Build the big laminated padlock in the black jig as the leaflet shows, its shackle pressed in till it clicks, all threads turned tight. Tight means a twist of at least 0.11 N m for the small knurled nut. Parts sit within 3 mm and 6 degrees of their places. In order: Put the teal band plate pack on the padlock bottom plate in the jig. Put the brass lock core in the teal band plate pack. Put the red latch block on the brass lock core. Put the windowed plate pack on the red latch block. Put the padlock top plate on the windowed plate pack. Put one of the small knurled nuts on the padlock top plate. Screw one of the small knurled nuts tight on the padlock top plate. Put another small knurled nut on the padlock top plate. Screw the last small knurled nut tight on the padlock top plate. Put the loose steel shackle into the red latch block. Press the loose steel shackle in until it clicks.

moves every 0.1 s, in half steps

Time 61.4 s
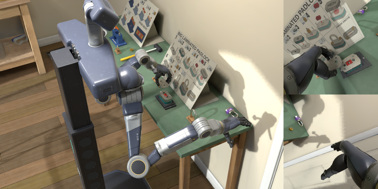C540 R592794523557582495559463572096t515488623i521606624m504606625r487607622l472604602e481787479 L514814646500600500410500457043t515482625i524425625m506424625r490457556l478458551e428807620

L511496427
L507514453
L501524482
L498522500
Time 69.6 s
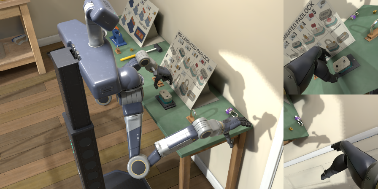C540 R592794523557582495559463571096t515488623i521606624m504606625r487607622l472604602e481787479 L513811640499600501407499463046t515494621i515410626m506456574r490459566l478461559e430807618

L440500578498532500500t501488484i501508487
L435506585498534500500t501489487i501511482
L433508585500534500500t501487493i501509485
L435510581500534500500t501490498i501509494
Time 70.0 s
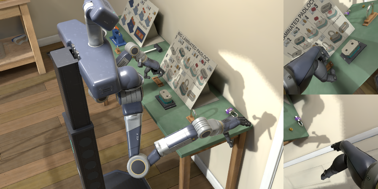C540 R592794523557582495559463572096t515488623i521606624m504606625r487607622l472604602e481788479 L499813659499600501401499487024t517479607i516423608m506456574r490459566l478461559e424807622

L442510576500532500500t500497500i501510499
L447510569500530500500i501505500e626488466
L455510558500526500500t500501500i501504500e616482495
L465506543500520500500i500502500
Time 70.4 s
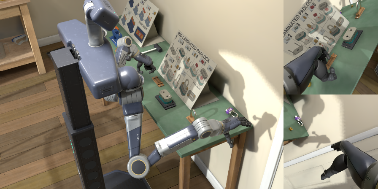C540 R592794523557582495559463571096t515488623i521606624m504606625r487607622l472604602e481787479 L488815673500600500400500508018t517477607i517431608m506456574r490459566l478461559e445805617

L473504534502514502500i500501500
L473504532500512502500t500496499i500504498m500500499r500500499l501500499
L475502535500512500500t500497500i500500499m501500500r500501500l501500500e516496539
L477502533502512500500t500497499i500503499e475508547
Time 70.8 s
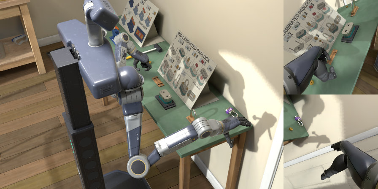C540 R592794523557582495559463572096t515488623i521606624m504606625r487607622l472604602e481787479 L483815680500600501402500517014t517474606i517433607m507457574r490460565l479461559e453803624

L475504529502512500500t500500501i500498501m500500501r500500501e450512549
L476504527500512500500i500499501e449510545
L478504527500510500500e453504542
L478504527500510500500e456502538
